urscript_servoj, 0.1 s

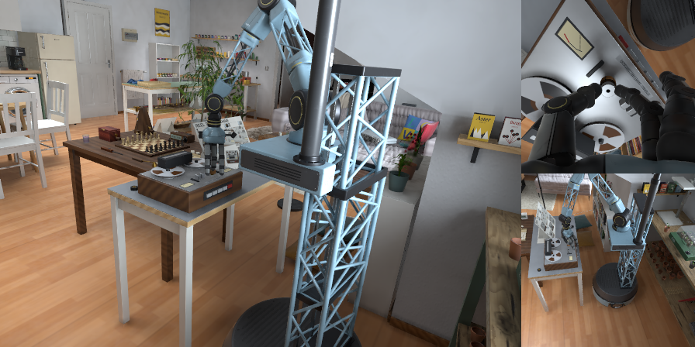R joints 31 40 32 127 -51 26 -99, 560 -32 149, 0 0 -100, -78 62 0, 20, tips 0 -23 176, 30 94 176, 0 21 178, -30 94 176. Torso joints 592. Base. Camera -507 1002 630, 57 -75 -33, -78 -63 8
servoj([0.5418, 0.7040, 0.5587, 2.2236, -0.8899, 0.4552, -1.7297])
rq_move(221)
set_thumb([0.000, -0.023, 0.176])
set_index([0.030, 0.094, 0.176])
set_middle([0.000, 0.021, 0.178])
set_ring([-0.030, 0.094, 0.176])
set_torso([0.592])
set_base([0.000, 0.000, 0.0000])

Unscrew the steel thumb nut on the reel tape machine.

servoj([0.5720, 0.7156, 0.5965, 2.2235, -0.9297, 0.4772, -1.8613])
rq_move(245)
set_thumb([0.000, -0.010, 0.171])
set_middle([0.000, 0.000, 0.169])
set_base([0.000, 0.000, -0.0003])
